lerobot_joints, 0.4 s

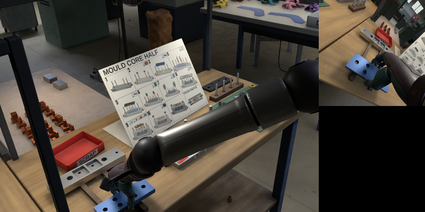R joints -88 96 -51 35 20 43 71, 352 654 48, 0 0 -100, 98 20 0, 49, tips 17 14 125, 20 78 125, 4 78 125, -12 78 122, -28 73 109. Torso joints 880. Base. Camera -263 855 702, 76 -41 -50, -50 -87 -6
{"j1.pos": -87.5, "j2.pos": 96.2, "j3.pos": -51.0, "j4.pos": 35.0, "j5.pos": 20.0, "j6.pos": 42.8, "j7.pos": 71.2, "grip.pos": 51, "thumb_x.pos": 16.8, "thumb_y.pos": 13.7, "thumb_z.pos": 124.7, "index_x.pos": 20.3, "index_y.pos": 78.2, "index_z.pos": 125.3, "middle_x.pos": 3.7, "middle_y.pos": 78.0, "middle_z.pos": 125.5, "ring_x.pos": -12.4, "ring_y.pos": 77.6, "ring_z.pos": 121.7, "little_x.pos": -27.7, "little_y.pos": 73.1, "little_z.pos": 109.3, "t1.pos": 879.6, "forward.pos": 0.0, "left.pos": 0.0, "turn_left.pos": 0.0}

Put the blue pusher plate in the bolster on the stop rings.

{"j1.pos": -92.2, "j2.pos": 77.9, "j3.pos": -47.3, "j4.pos": 62.4, "j5.pos": 19.6, "j6.pos": 33.1, "j7.pos": 58.3, "grip.pos": 36, "thumb_x.pos": 19.1, "thumb_y.pos": 59.3, "thumb_z.pos": 109.5, "index_x.pos": 20.1, "index_y.pos": 51.9, "index_z.pos": 119.1, "middle_x.pos": 4.3, "middle_y.pos": 62.9, "middle_z.pos": 121.5, "ring_x.pos": -11.6, "ring_y.pos": 71.2, "ring_z.pos": 120.8, "little_x.pos": -27.6, "little_y.pos": 72.5, "little_z.pos": 109.3, "t1.pos": 879.7, "forward.pos": 0.0, "left.pos": -0.1, "turn_left.pos": 0.0}
